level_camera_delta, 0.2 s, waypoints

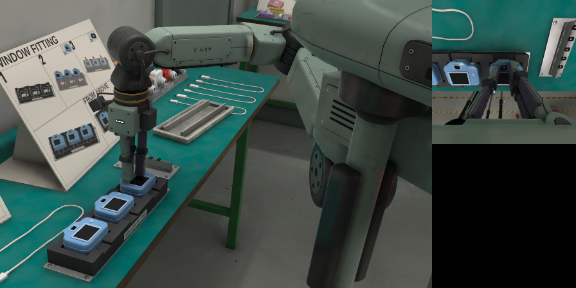R -136 483 855, -1 100 1, 32 -1 95, 20. Base. Camera 556, 3 44 90, 100 -7 0

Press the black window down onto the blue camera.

R496494502503500509506 B500500500
